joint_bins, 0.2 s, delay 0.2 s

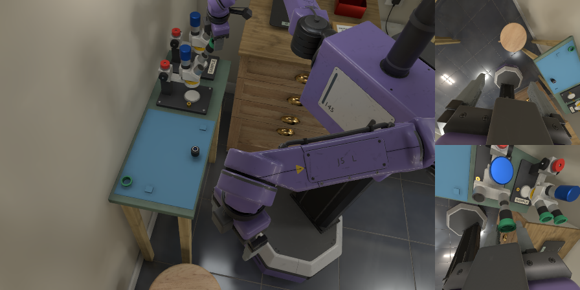R joints 90 122 106 138 -30 -146 88, 231 -487 277, -15 -21 -97, -26 -93 25, 37. L joints 144 -1 23 63 18 -100 52, 575 113 405, 0 0 -100, 0 -100 0, 94. Torso joints 788. Camera 749 259 1012, -34 -44 -83, -85 53 6

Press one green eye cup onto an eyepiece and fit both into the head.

128 128 128 128 128 128 128 72 128 128 128 127 128 128 128 255 128
